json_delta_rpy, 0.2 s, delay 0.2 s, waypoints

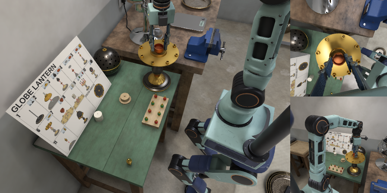R 426 -85 240, 0 -1 -100, -80 -59 0, 45. Camera 136 575 799, 29 -54 -79, -88 -48 0

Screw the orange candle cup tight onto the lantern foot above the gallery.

{"arm": {"position": {"x": 0.3, "y": -0.3, "z": 0.8}, "rotation": {"roll": 0.6, "pitch": -0.3, "yaw": -46.9}, "grip": 0.29}}
